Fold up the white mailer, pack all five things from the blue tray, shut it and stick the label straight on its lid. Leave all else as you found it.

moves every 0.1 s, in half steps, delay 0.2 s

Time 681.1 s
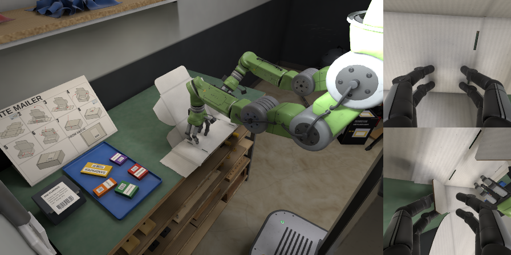C539 R527664504439573468494456411036t518473647i518525647m482526647r482474646e615619467 L501679456500600501440500420050t519533647i518467647m482467647r482533646e550608396

R455488447492520489500t500502499 Li500490501
R441498455495522486500
R431510462498520487500
R429522469500518487500t500499500r500504500
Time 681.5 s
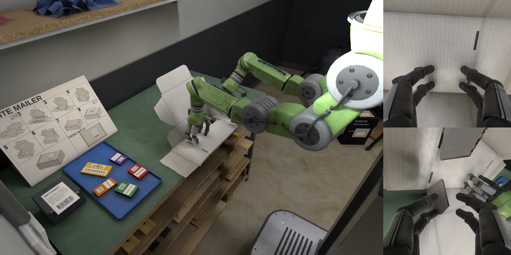C539 R522661492440575473480453414034t519475647i518525647m482526647r482472647e617621458 L501679456500600501440500420050t519533647i518467646m482467647r482533646e550608396

R433534481503516488500 Li500490502r500501501
R439540489504514489500
R461530495504510495500 Lt499500500
R487512500502504499500
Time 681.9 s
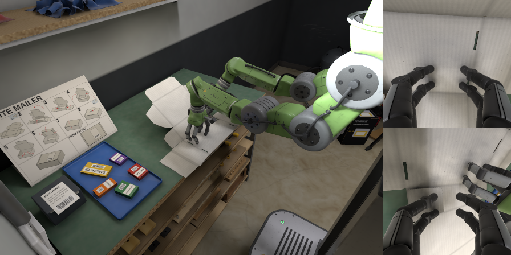C539 R508667486445581480465456417035t519475647i518525647m482526647r482475647e609619457 L501679456499600501440500420050t519533647i518467646m482467646r482533646e550608396

R517490500500496503500 Lm500501500
R538474497500490507500
R551466491502486509500r500499500
R559462485502482509500
